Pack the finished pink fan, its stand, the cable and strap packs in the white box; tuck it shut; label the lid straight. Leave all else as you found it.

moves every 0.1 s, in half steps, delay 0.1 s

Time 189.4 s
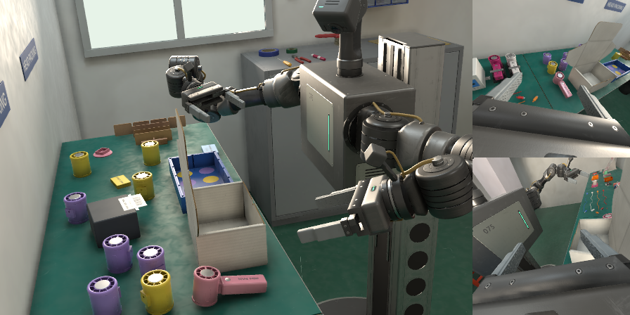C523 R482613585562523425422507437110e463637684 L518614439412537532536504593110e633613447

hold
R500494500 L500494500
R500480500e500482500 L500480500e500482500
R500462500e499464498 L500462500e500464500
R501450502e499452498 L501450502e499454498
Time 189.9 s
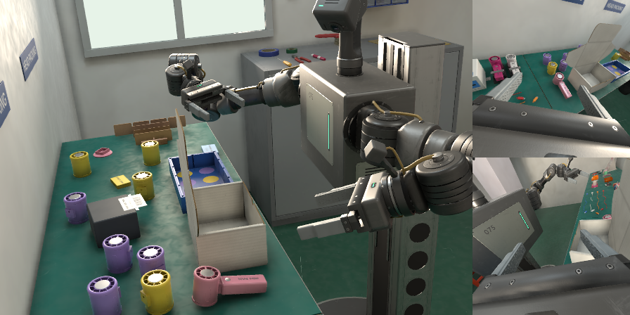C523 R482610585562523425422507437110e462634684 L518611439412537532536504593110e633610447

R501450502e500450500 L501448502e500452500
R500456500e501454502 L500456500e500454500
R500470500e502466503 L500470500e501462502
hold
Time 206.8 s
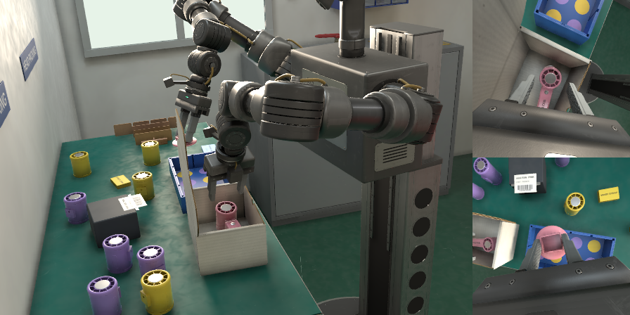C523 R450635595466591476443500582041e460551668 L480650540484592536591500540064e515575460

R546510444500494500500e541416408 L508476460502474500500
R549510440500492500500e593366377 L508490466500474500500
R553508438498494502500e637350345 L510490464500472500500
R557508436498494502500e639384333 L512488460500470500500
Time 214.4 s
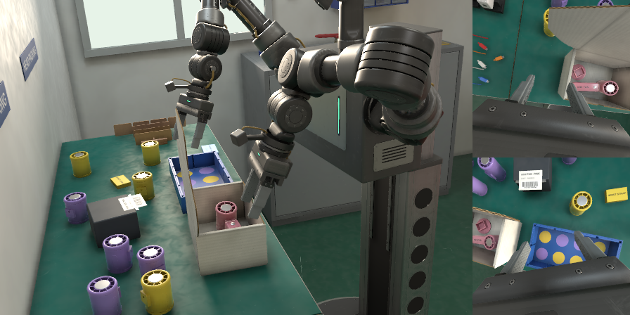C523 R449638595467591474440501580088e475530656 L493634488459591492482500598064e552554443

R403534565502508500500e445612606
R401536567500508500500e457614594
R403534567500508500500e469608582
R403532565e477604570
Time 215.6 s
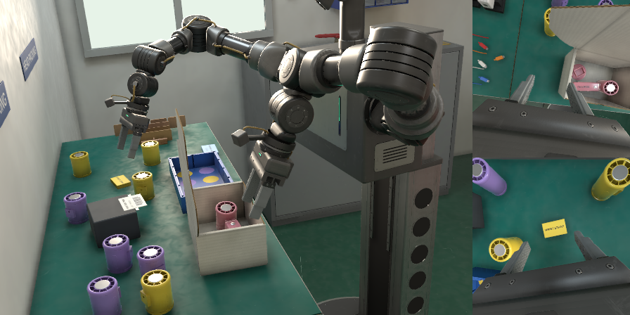C523 R399655629465591479449500586088e459578691 L494634488458591492482500598064e552554443

hold
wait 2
R500498498
R500498496
hold
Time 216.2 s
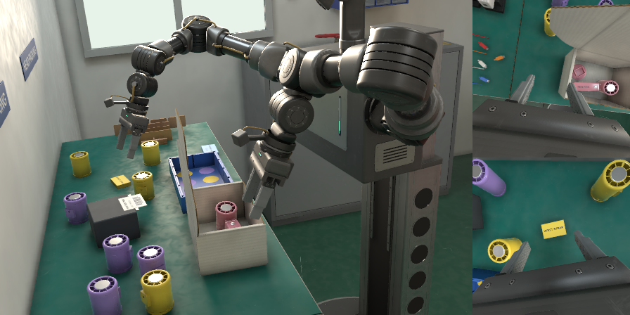C523 R399655629465591479449500586088e459577691 L494634488458591492482500598064e552554443

hold
hold
R494516498500500500503e492518496
R486534496e486530492
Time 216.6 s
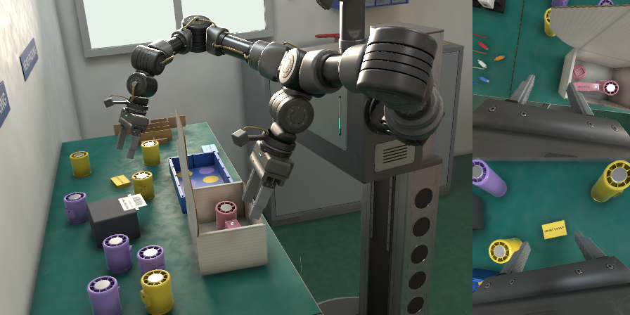C523 R399655628465591479449500586088e459578691 L494634488458591492482500598064e552554443

R476562494
R472578490500500500497
R476580490
R482568492
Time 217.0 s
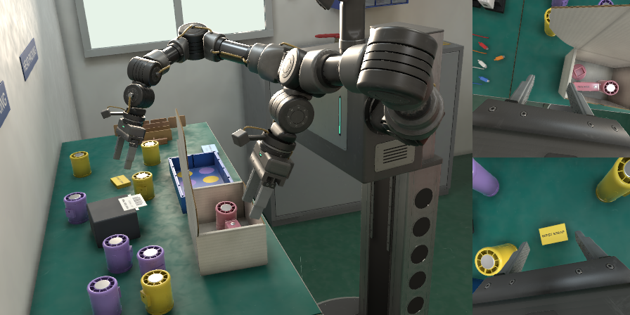C523 R395665627465591479449500586091e455584688 L494634488458591492482500598064e553554443

R490552494500500502497
R494538496
R496522498500500502497
hold
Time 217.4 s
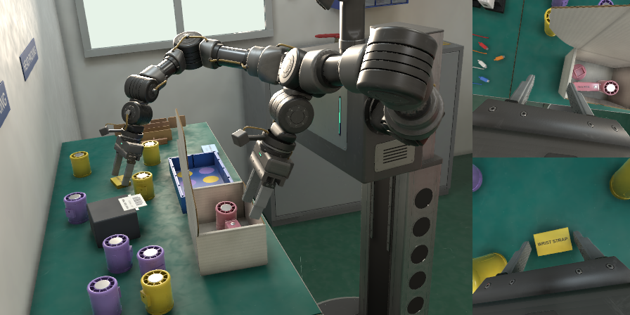C523 R392677626465591479449500586082e452590684 L494634488458591492482500598064e553554443

R502502500498500500497
R502500500
R500500500500500500497
hold
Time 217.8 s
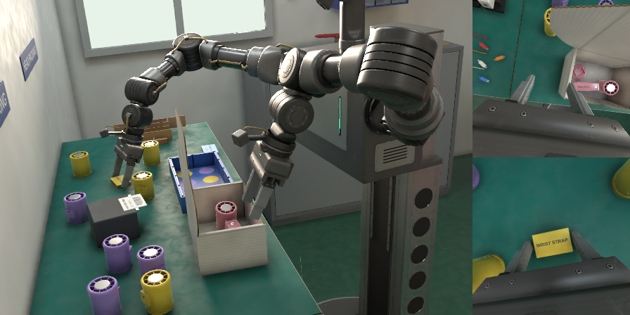C523 R392678626465591479449500586076e452591685 L494634488458591492482500598064e553554443

R500500500500500500497
hold
R502500500500500500497
hold
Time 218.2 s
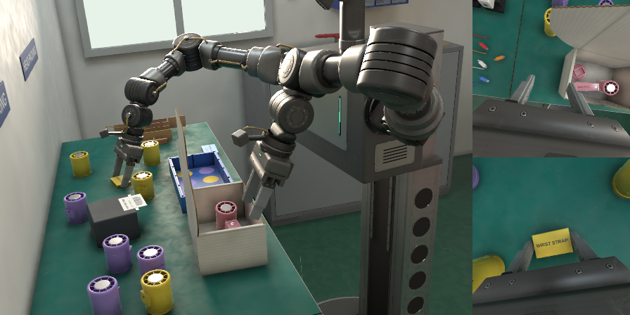C523 R392678626465591479449500586070e452591685 L494634488458591492482500598064e553554443

R500498500500500500497
hold
hold
R500500500
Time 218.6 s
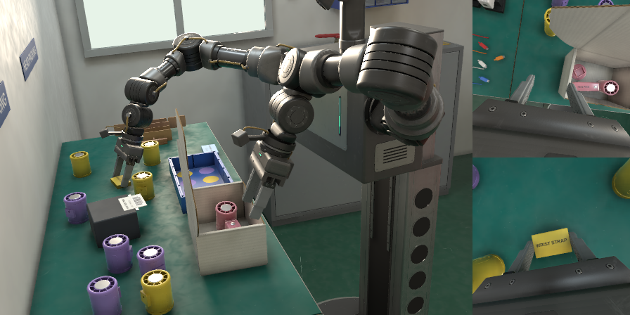C523 R392678626465591479449500586068e452591685 L494634488458591492482500598064e553554443

hold
R502486500
R506466502
R512436506
R518412510
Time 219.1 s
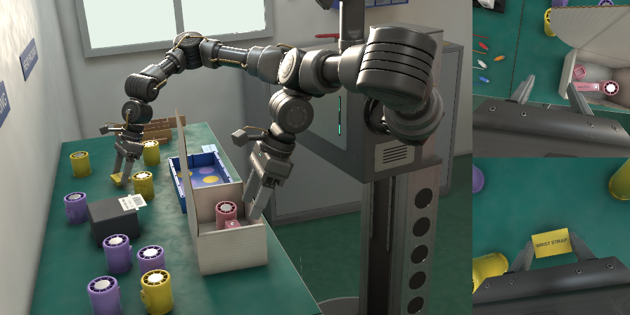C523 R393672626465591479449500586068e454588687 L494634488458591492482500598064e553554443

R528398506e524446520
R536396500
R554410484
R572434467500498500500
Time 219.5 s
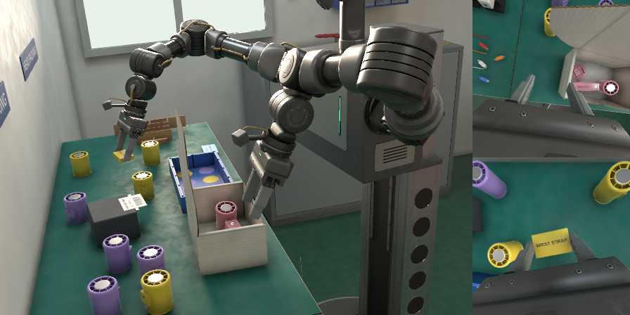C523 R400653626464591479449500586068e459578691 L494634488458591492482500598064e552554443

R586454451500496500500
R592464445
R597468441500496498500e498460476
R595470441500496500500e496456468
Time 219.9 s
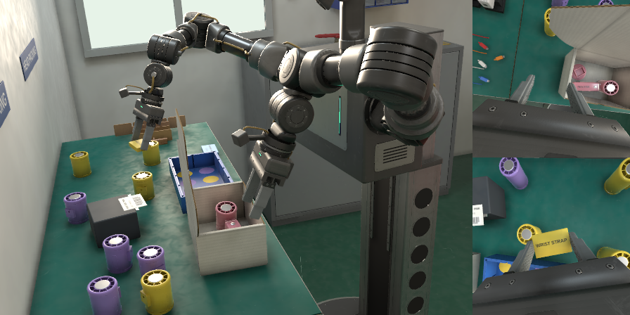C523 R417644616464591478447500585068e460572689 L494634488458591492482500598064e552554443

R595470441500494500500e496452462
R597470441
R595470441500496498500
R594472443500496498500
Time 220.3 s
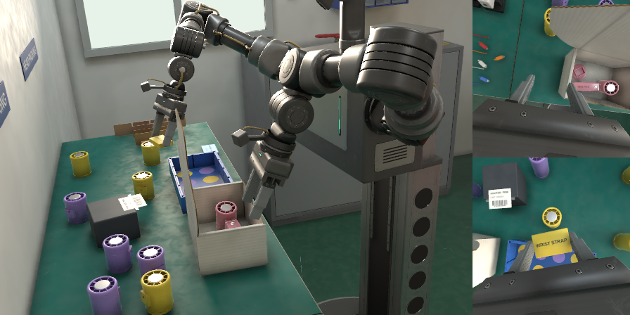C523 R436638605464590477445500584068e459562680 L494634488458591492482500598064e552554443

R580476451
R560482463500498500500
R536490478
R516496490
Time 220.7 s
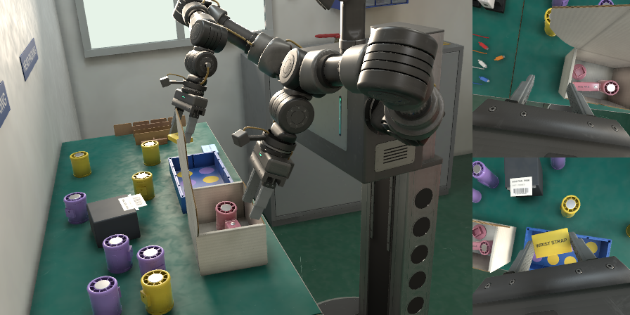C523 R448634597464590476444500583068e459554670 L494634487458591492482500598064e552554443

hold
R500500500500498498500
hold
hold
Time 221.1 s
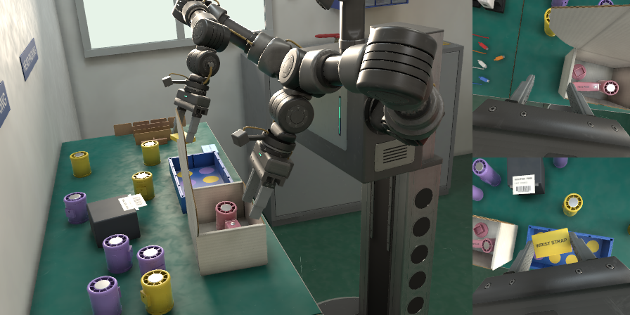C523 R449634597465591476443500582068e459554670 L494634488458591492482500598064e552554443

B500500499
B498500491
B495500478
B491500463
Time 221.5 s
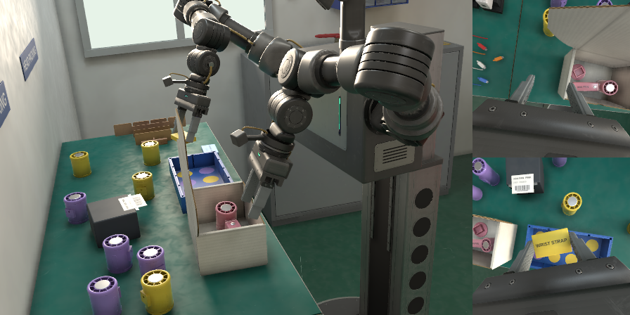C523 R449634599465591477445500583068e460554671 L493635489458591493484500599064e552554443

R502500506 L500498506 B489500451
B487501441
B485501432
R500498502 B483501429
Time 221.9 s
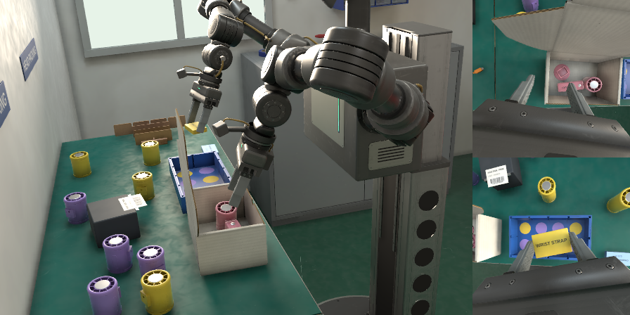C523 R460634624462591483460500592068e484554693 L482634508458591501502500600064e531554453

R502498502 L500498500 B482501426
B482501425
B484501428
R500500500500502500500 B485501435
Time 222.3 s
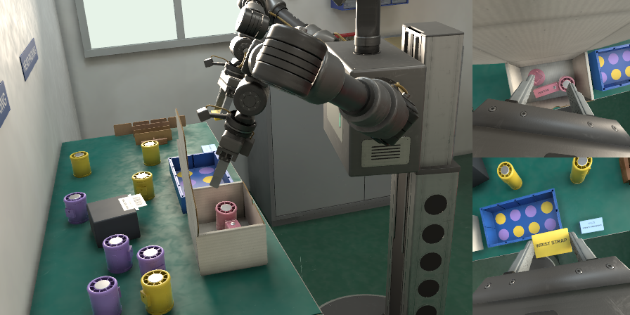C523 R479634651459591492482500598068e517554713 L475634533459591510524500597064e510554468

B487501443
R498500496 B489501454
L501500497 B492500465
R498500497 B495500479
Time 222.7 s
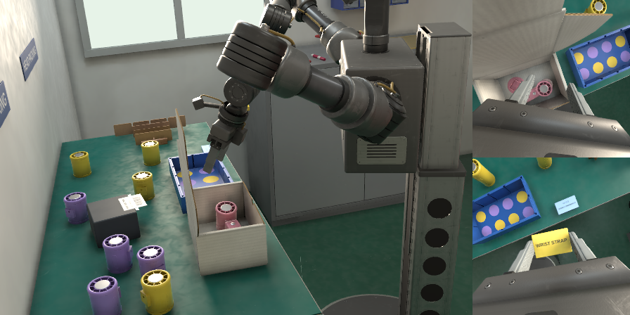C523 R494634666458591499497500600068e541554722 L473634550461591516538500593064e498554481

B498500491
R496500498500498500500 L500502496 B499500493
R498500497 B498500487
B497500476
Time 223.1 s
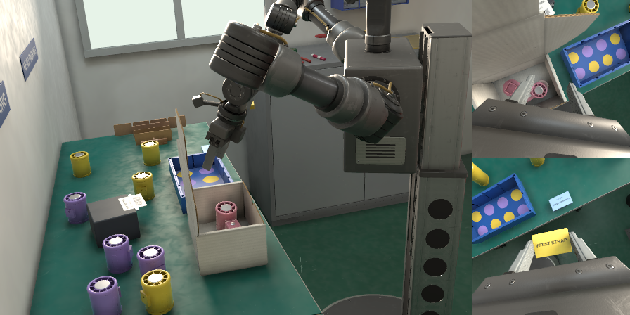C523 R496634668458591500500500600068e546554723 L472635553461591517541500591064e495554483

R504498502 L502498503 B495500466
R503500505 L501498504 B494500456
R502500503e506492498 B493501449
Re503492495 B492501442
